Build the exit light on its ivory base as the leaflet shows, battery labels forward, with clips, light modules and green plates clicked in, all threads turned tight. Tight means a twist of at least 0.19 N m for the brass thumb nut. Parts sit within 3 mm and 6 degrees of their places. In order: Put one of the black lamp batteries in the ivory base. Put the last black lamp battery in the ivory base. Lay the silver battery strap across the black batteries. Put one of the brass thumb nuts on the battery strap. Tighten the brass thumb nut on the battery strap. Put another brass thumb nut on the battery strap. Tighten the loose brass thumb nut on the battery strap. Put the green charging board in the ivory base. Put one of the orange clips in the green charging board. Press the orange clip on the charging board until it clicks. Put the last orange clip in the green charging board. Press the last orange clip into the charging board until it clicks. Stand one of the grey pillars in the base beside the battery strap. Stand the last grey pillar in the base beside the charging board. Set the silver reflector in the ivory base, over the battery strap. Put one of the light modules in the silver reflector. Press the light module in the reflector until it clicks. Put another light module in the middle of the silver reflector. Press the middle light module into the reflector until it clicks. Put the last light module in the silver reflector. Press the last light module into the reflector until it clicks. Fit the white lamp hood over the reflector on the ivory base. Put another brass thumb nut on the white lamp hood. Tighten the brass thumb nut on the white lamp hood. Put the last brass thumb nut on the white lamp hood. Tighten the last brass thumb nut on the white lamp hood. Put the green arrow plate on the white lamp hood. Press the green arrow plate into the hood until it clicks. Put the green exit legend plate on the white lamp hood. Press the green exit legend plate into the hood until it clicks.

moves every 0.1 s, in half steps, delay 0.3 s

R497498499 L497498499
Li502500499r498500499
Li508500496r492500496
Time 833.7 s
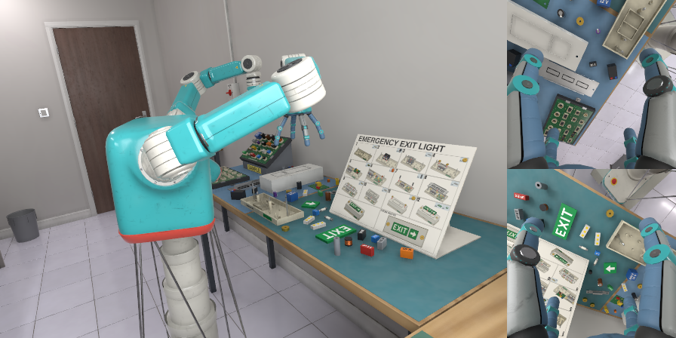C514 R532543508499600499482501598126t500427623i572500623m500572623r428500623e526501437 L503531612501600500517500401126t500573623i573500623m500427623r427500623e436492638

Li514500492r486500492
Li519500488r481500488
Li514500491r486500491
Li510500493r490500493
Li505500496r495500496
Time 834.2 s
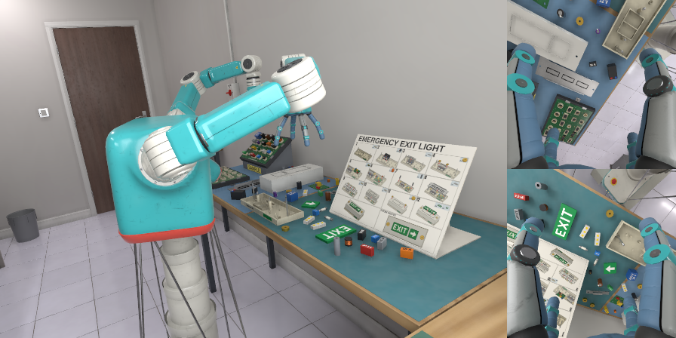C514 R532543508499600499482501598126t500427623i572500623m500572623r428500623e526501437 L503531612500600500517500401126t500573623i582500618m500427623r418500618e436492638

Li503500497r497500497
Lt500499500m500501500
L505506497500498500500t500491500m500509500
L518520491500496500500t500488500m500512500
L533544481500492500500t500489500m500511500
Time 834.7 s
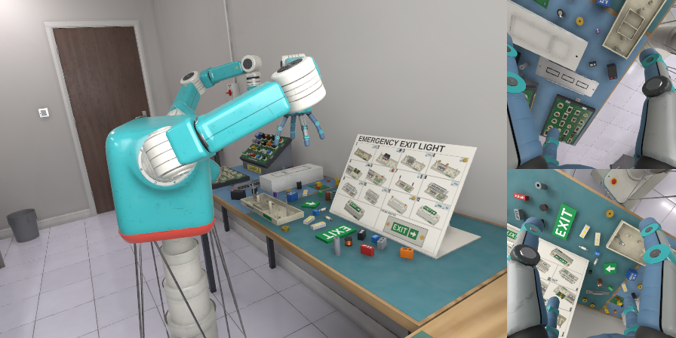C514 R532543508499600499482501598126t500427623i572500623m500572623r428500623e526501437 L503531612500600500517500401126t500573623i595500609m500427623r405500609e436492638

L549564473500486500500t500492500m500511500
L560580468500480500500t500494500m500511500
R500496500 L567586465500476500500t500495500m500504500
L569590464502474499500t500495500m500504500e581500469
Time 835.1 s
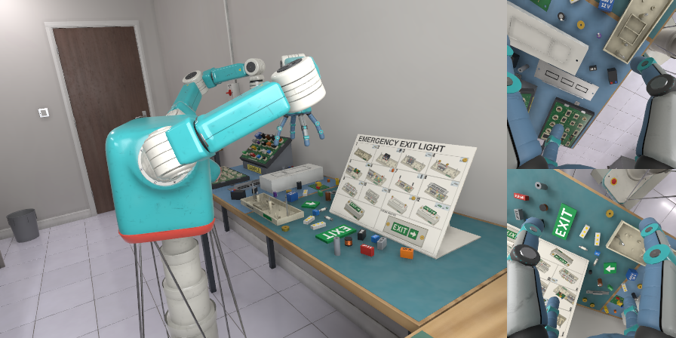C514 R531543508500600499482501598126t500427623i572500623m500572623r428500623e526501437 L507537610500600500520500402109t500561623i596500608m500439624r404500608e440491637

L569590464501472497500t500499500m500501500e583506466
L569590464499470498500t500492500i499500501m500521498r501500501e586518462
L568590466500472500500t500500499i500500501m500502500r500500501e587528459
L566588467500476500500t500498500m500503500e583538459
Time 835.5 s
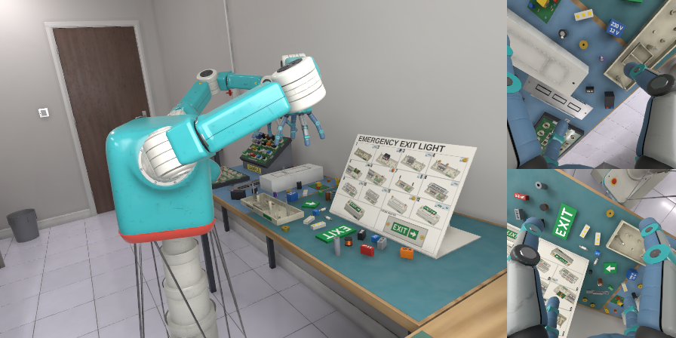C514 R532543508499600499482501598126t500427623i572500623m500572623r428500623e526501437 L523558602500600501539501408092t500553624i596500608m500448624r404500608e461491630

L562580467499480498500m500492500e574540459
L548564474501486497500t500499500
L533542481501492497500m500496500
L517522489499496498500
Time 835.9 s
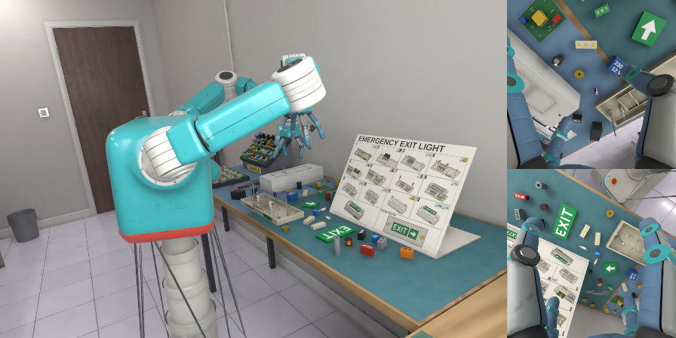C514 R532543508499600499482501598126t500427623i572500623m500572623r428500623e526501437 L537576595499600500555501416083t500551623i596500608m500455623r404500608e476497623

hold
hold
hold
hold
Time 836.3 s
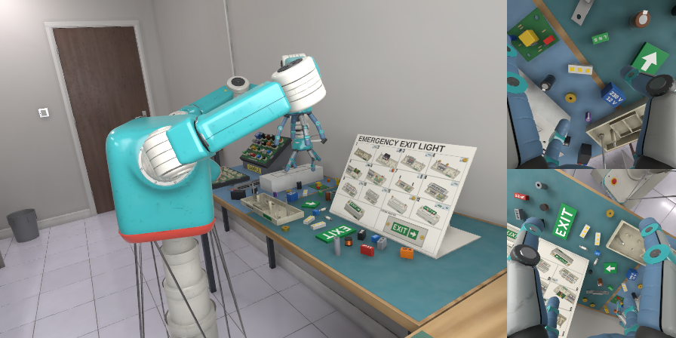C514 R532543508499600499482501598126t500427623i572500623m500572623r428500623e526501437 L545587591500600500561500421086t500550623i596500609m500450623r404500609e485503618

hold
L498494501
hold
L497494499
hold
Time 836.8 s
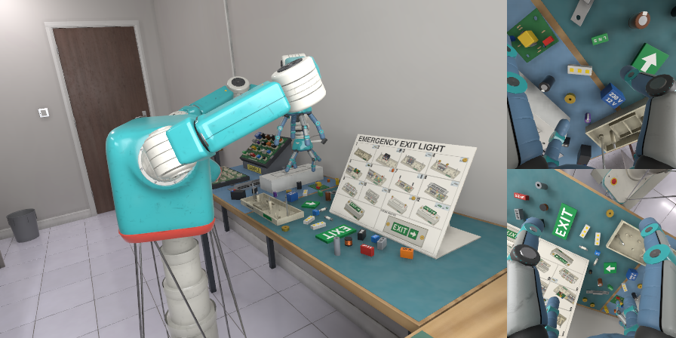C514 R532543508499600499482501598126t500427623i572500623m500572623r428500623e526501437 L545587591500600500561500421086t500550623i596500609m500450623r404500609e485503618

hold
B499500501
B492500508
B479500521
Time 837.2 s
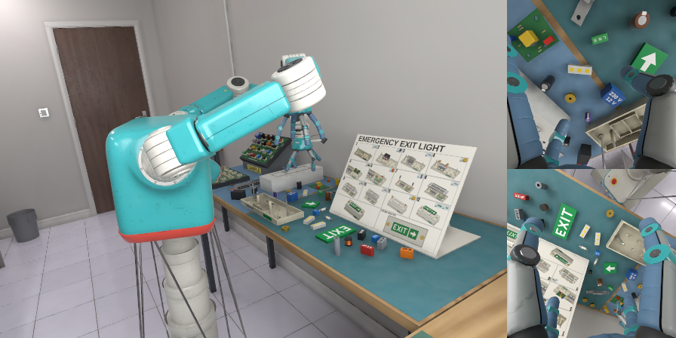C514 R532543508499600499482501598126t500427623i572500623m500572623r428500623e526501437 L545586591500600500561500421086t500550623i596500609m500450623r404500609e485503618

L491494500 B465499535
R489494501 L489492501 B454500547
R494496501 B446500556
L498498501 B443501565
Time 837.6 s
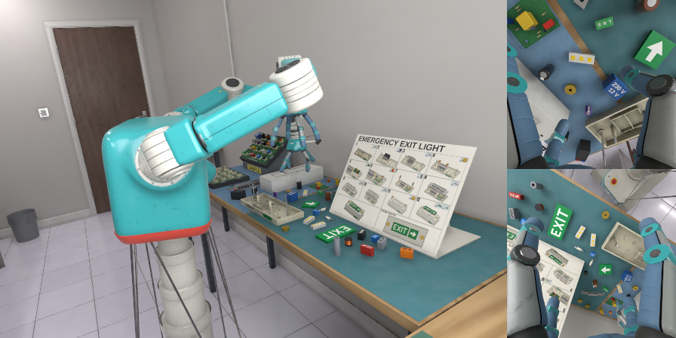C514 R523543511499600499477501597126t500427623i572500623m500572623r428500623e520501439 L532587594500600500565500424086t500550623i596500609m500450623r404500609e470503618

R498498501 L496498502500498500500 B444502568
B448503569
B457503567
B469505557
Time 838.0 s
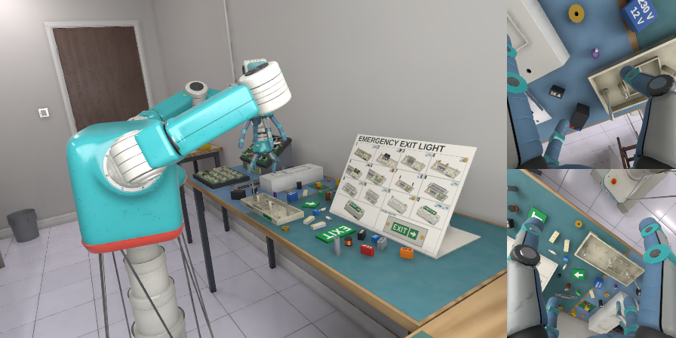C514 R500543515500600499467501594126t500427623i572500623m500572623r428500623e508501444 L500586599500600500573500432086t500550623i596500609m500450623r404500609e441503617

B484506543
R504500500
L503500501
R503498496 L505498496500502500500
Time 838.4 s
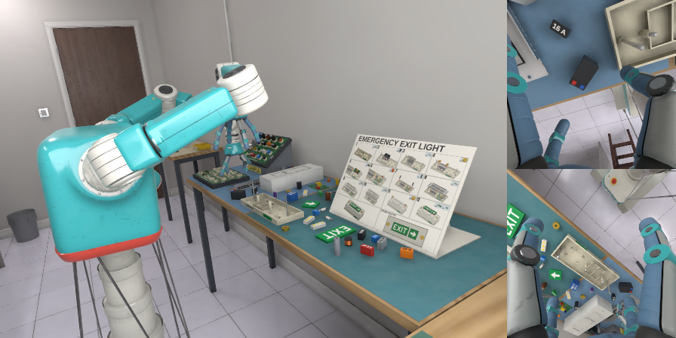C514 R482543519500600499457501590126t500427623i572500623m500572623r428500623e496501449 L473586603500600500581500441086t500550623i596500609m500450623r404500609e410503613

hold
hold
hold
hold
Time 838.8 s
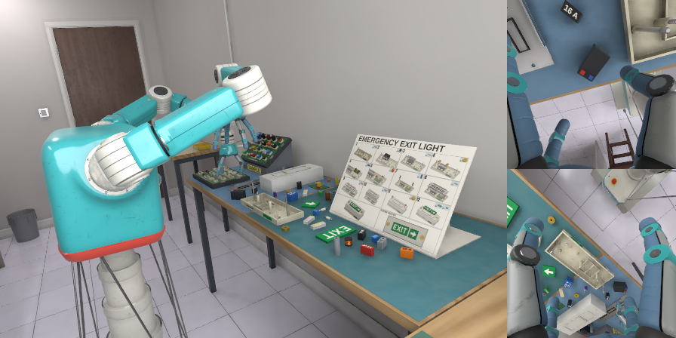C514 R482543523500600499453501588126t500427623i572500623m500572623r428500623e497501453 L469587606500600500583500444086t500550623i596500609m500450623r404500609e402503613

hold
hold
L502514499t500498500m500501500 B500500500
L509532500t500495500m500504500
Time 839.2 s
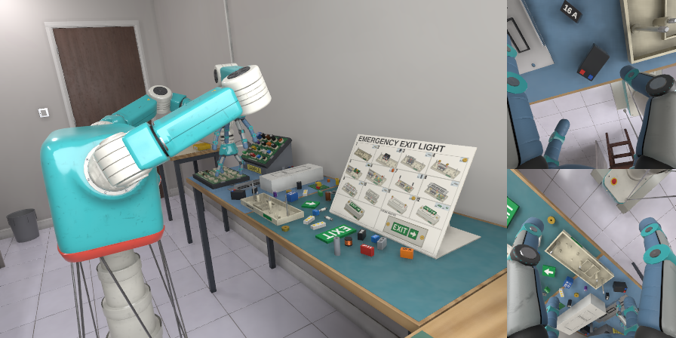C514 R481543523500600499453501588126t500427623i572500623m500572623r428500623e497501453 L469587606500600500583500444086t500550623i596500609m500450623r404500609e402503613

L513556500
L517574498500502500500m500504500
L513576500t500497500m500505500
L509566500500502500500t500487498i498500502m500519497r502500502
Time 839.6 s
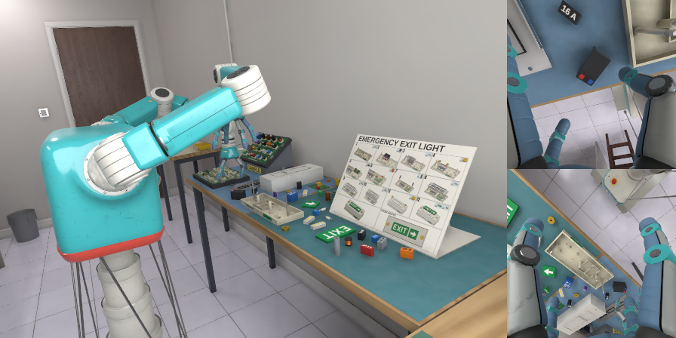C514 R481543523500600499453501588126t500427623i572500623m500572623r428500623e497501453 L470592606500600500583500444081t500547623i596500609m500452623r404500609e404505613

L504546500t500495499i499500500m500507499r501500500
L502528499t500503500i501500499m500497500r499500499
L500510500m500491501
L499502498i503500497r497500497
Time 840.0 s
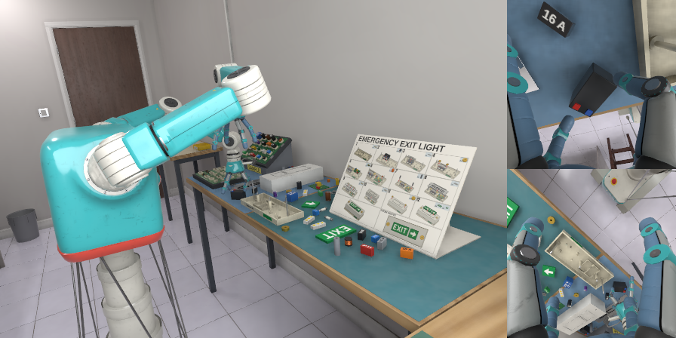C514 R481543523500600499453501588126t500427623i572500623m500572623r428500623e497501453 L473609606499600499582500442059t500537622i595500610m500465622r405500610e411517612

hold
Lm500499500
Lt500496500i502500498m500504500r498500498
Lt500495500m500505500
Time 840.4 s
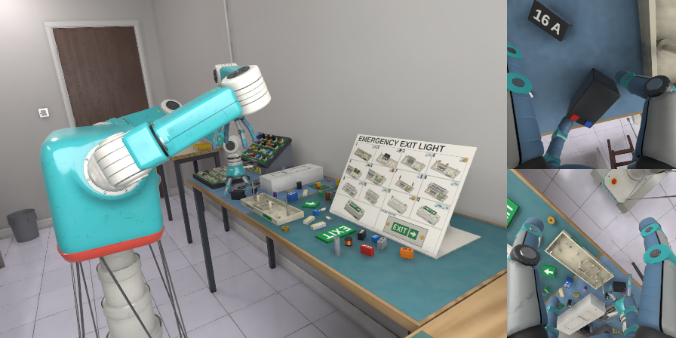C514 R481543523500600499453501588126t500427623i572500623m500572623r428500623e497501453 L473611606500600499582500442073t500544623i594500610m500457623r406500610e412518611

Lt500495500m500505500
Lt500495500m500505500
Lt500495500m500505500
Lt500495500m500505500
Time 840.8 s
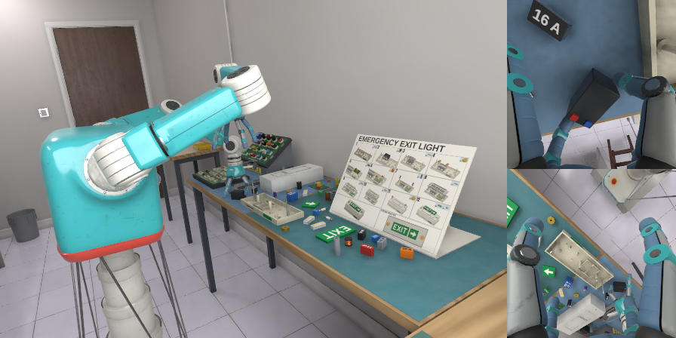C514 R481543523500600499453501588126t500427623i572500623m500572623r428500623e497501453 L473611606500600500582500443067t500540623i594500611m500460623r406500611e412518611

Lt500495500m500505500
Lt500499500m500501500
Lt500487496i501500499m500519494r499500499
Lt500475489i499500501m500536483r501500501
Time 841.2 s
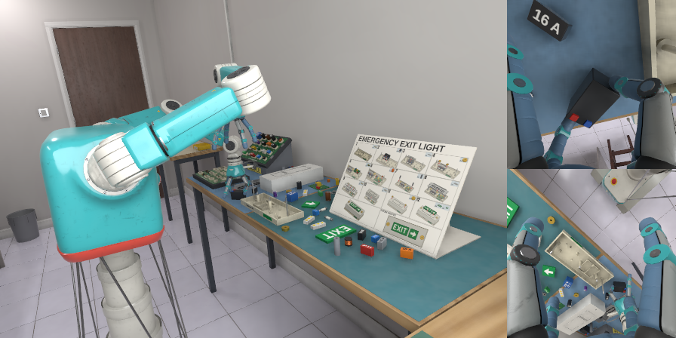C514 R481543523500600499453501588126t500427623i572500623m500572623r428500623e497501453 L473611606500600500582500443057t500535623i594500611m500464623r406500611e412518611

Lt500467483i496500503m500545472r504500503
Li495500504m500544473r505500504
L499492498t500467483i495500504m500544472r505500504
L497476495502496499500i494500504r506500504
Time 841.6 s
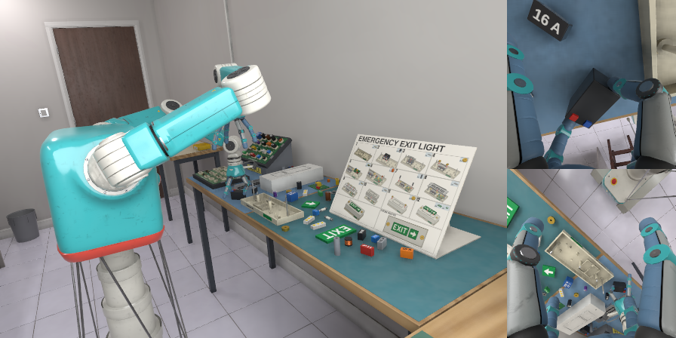C514 R481543523500600499453501588126t500427623i572500623m500572623r428500623e497501453 L473611606500600499582500443053t500533622i593500612m500467623r407500612e412518611

L493458486502490499500t500468484i496500503r504500503
L484440463500482500500e488446495
L479428439500472500500i497500502r502500501
L485426416500462500500i499500501r501500500
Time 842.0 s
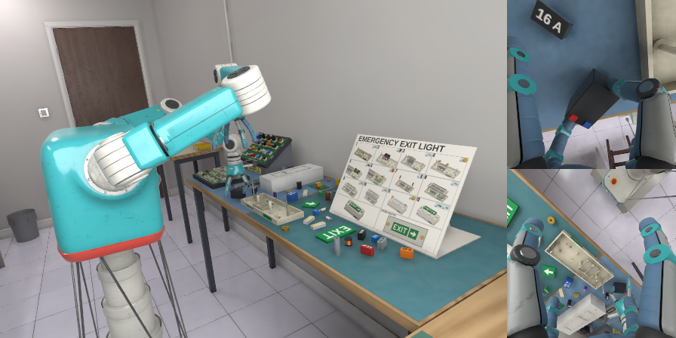C514 R481543523500600499453501588126t500427623i572500623m500572623r428500623e497501453 L473608605500600500583500444052t500532622i586500617m500467622r414500617e411517611

L502432408500454500500
L541438420500448500500r503500502
L578446437500446500500r505500503
L601464452500448500500
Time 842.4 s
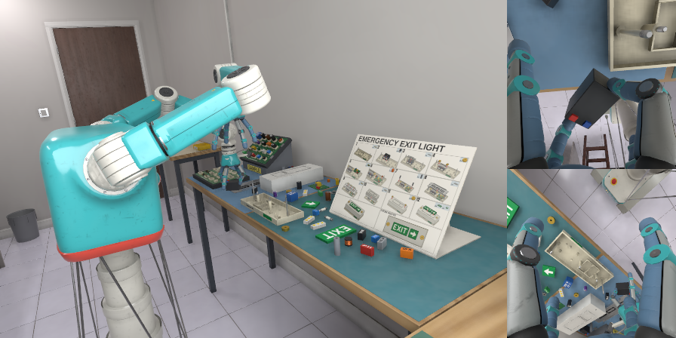C514 R481543523500600499453501588126t500427623i572500623m500572623r428500623e497501453 L470594591500600500594500465052t500532622i584500618m500467622r416500618e410504609

L604490462500452500500r502500501
L581532474500460500500
L552562483500468500500r501500500
L526562494502478499500
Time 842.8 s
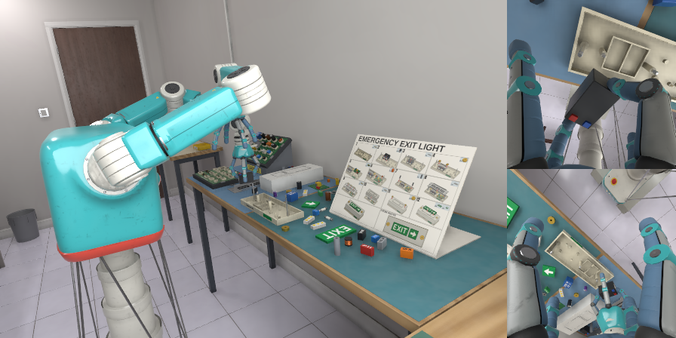C514 R481543523500600499453501588126t500427623i572500623m500572623r428500623e497501453 L491585577500600500600500508052t500532622i584500618m500467622r420500620e425504593

L508544498501488497500
L500520500r503500501
hold
hold
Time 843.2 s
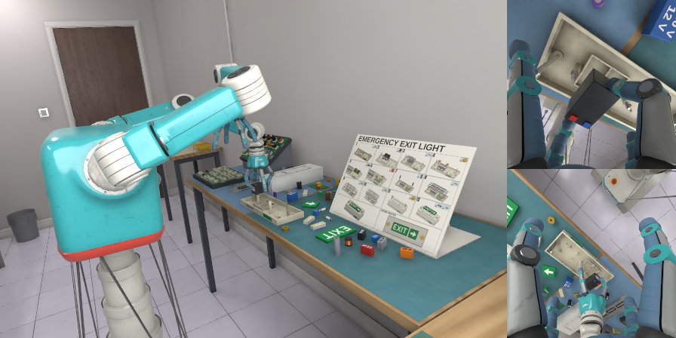C514 R481543523500600499453501588126t500427623i572500623m500572623r428500623e497501453 L498597575499600500597501525052t500532622i584500618m500467622r422500621e432514586

hold
L498496501500498500500
L498502501498494501500
L500506500498492501500
L499508498
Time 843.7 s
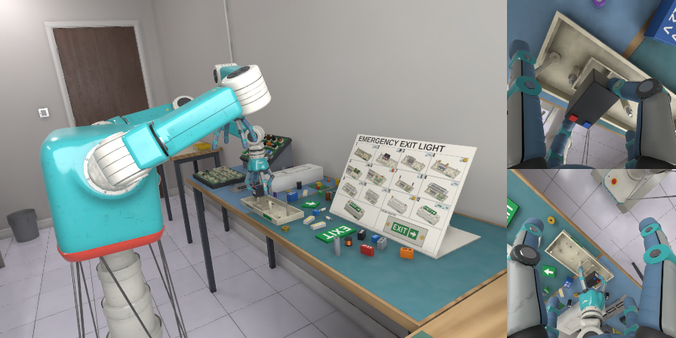C514 R481543523500600499453501588126t500427623i572500623m500572623r428500623e497501453 L498599575500600500596500526052t500532622i584500618m500467622r424500621e433516586

L499508498
L497508499
L497506499
L497506499
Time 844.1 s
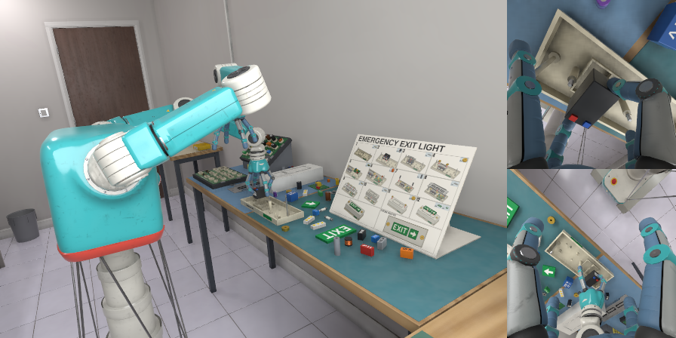C514 R481543523500600499453501588126t500427623i572500623m500572623r428500623e497501453 L498601575499600499595501530052t500532622i584500618m500467622r424500621e433518586

L500506500
L500506500
L499506498
L497508499
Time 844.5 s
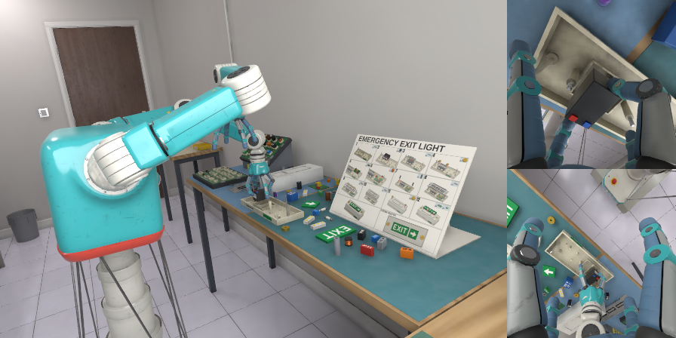C514 R481543523500600499453501588126t500427623i572500623m500572623r428500623e497501453 L498604575499600499595501530052t500532622i584500618m500467622r424500621e433519586

L498508501
L498506501
L499506498
L499506498
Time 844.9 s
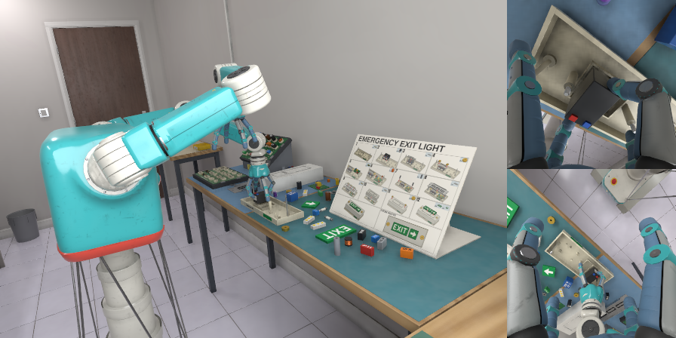C514 R481543523500600499453501588126t500427623i572500623m500572623r428500623e497501453 L498606575500600499595501530052t500532622i584500618m500467622r424500621e434521586

L497506499
L498506501
L497506499
hold
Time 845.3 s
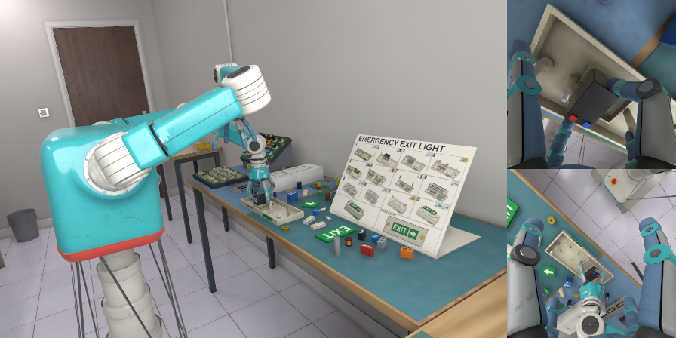C514 R481543523500600499453501588126t500427623i572500623m500572623r428500623e497501453 L499608575499600499595501530052t500532622i584500618m500467622r424500621e434523585

hold
Lt500474488m500538480
Lt500489497m500516495
Lt500501500i501500500m500499500
Lt500502500m500498500
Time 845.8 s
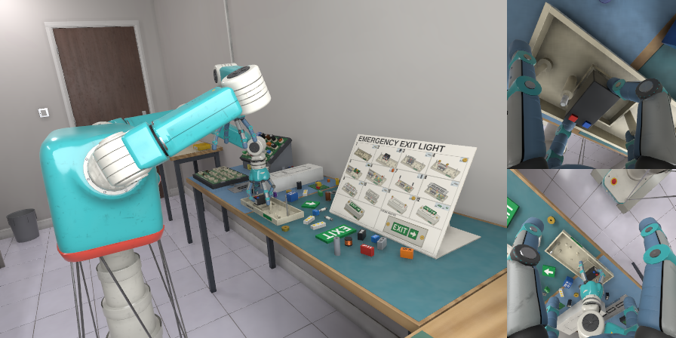C514 R481543523500600499453501588126t500427623i572500623m500572623r428500623e497501453 L498610575500600499595501530052t500532622i584500618m500467622r424500621e434524585

L500498500t500503500m500498500
L500496500t500503500m500497500
L496480502500504500500t500511500i506500496m500489500r496500498e500484500
L492458511500512500500t500513500i509500494m500486500r489500494
L481436529501524502500m500490500r484500491
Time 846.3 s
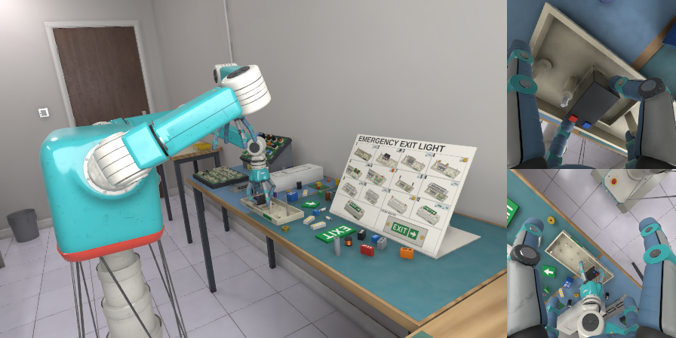C514 R481543523500600499453501588126t500427623i572500623m500572623r428500623e497501453 L498610575499600499595501530059t500535622i584500618m500463623r424500621e434524585

L467422552501536502500r486500491
L457422570503546501500i503500497r490500493
L448426584503556501500i503500497
L443430588503564501500t500501500r497500497
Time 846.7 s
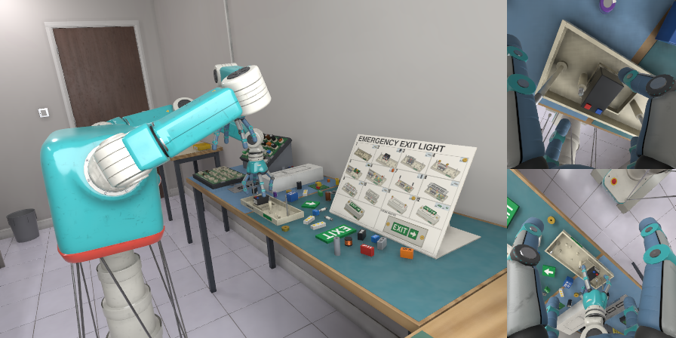C514 R481543523500600499453501588126t500427623i572500623m500572623r428500623e497501453 L496600580499600499599501517083t500548622i590500614m500451623r411500615e432518588

L442438591504568500500r498500498
L442442591504570500500e429466551
L444446590502570499500
L442446591502570499500
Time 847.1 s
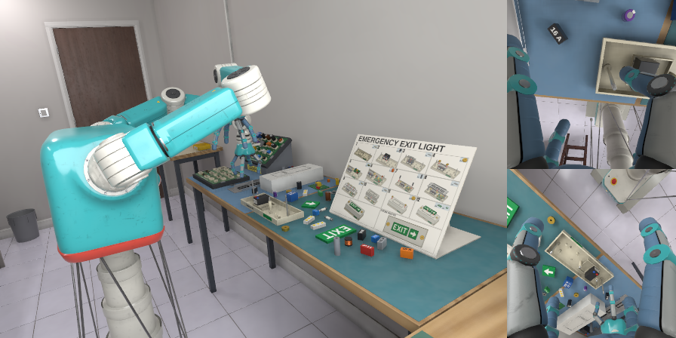C514 R481543523500600499453501588126t500427623i572500623m500572623r428500623e497501453 L484585598499600503596502474085t500549622i590500614m500451623r405500610e419507601

L441446594504568498500
L440444596504566498500
L440444596502562499500
L444448590501552497500
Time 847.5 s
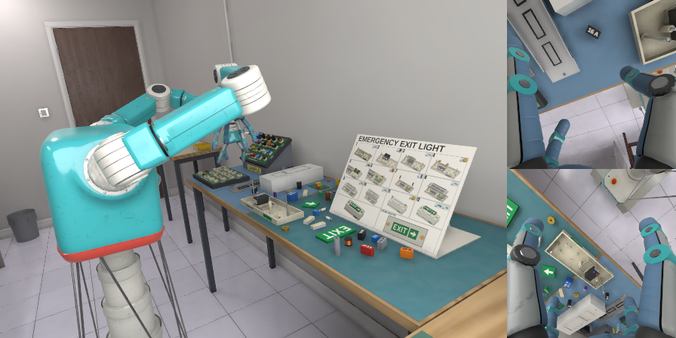C514 R481543523500600499453501588126t500427623i572500623m500572623r428500623e497501453 L470572621503600505566502425085t500549622i590500614m500451623r404500609e398501614

L451454577501540497500e455494513
L464466558502526499500
L476474537502516499500
L488486517500508500500
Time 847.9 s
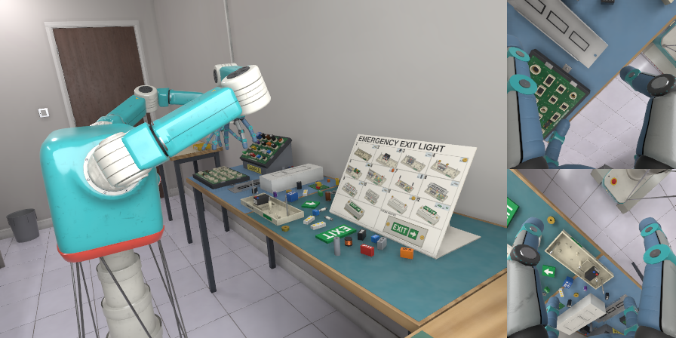C514 R481543523500600499453501588126t500427623i572500623m500572623r428500623e497501453 L459562639507600505535502406085t500549622i590500614m500451623r404500609e387501619

L495494504
hold
hold
hold
